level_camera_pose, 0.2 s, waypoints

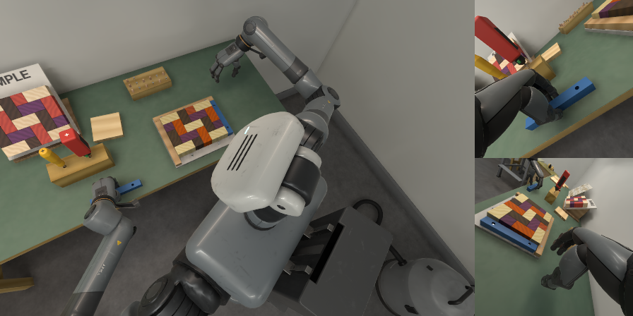R 30 782 706, -6 100 -3, -92 -7 -39, 60, tips 16 8 123, 27 84 125, 6 85 125, -13 40 66. L -345 884 235, -6 99 11, 47 13 -87, 21, tips 17 -27 124, 25 -65 125, 6 -65 125, -13 -40 67. Base. Camera 905, 9 91 40, 99 -10 0
R508695427494600497408493461060t500500500i500500500m500500500r500500500 L414721309494599511547513413021t500500500i500500500m500500500r500500500 B500500500

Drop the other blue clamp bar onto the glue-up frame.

R509695429497600498408496461060 L414721308494599511547513413005t501490497i500503498m500502498r500500497
